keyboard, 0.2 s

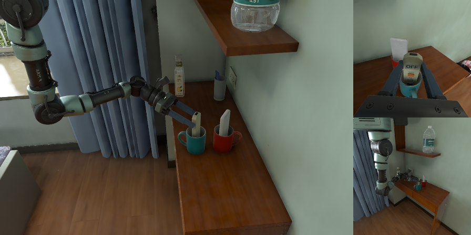R 43 546 693, 84 35 -42, -44 0 -90, 43. Camera 682, -2 61 79, 100 3 0

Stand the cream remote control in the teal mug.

> f9 x10
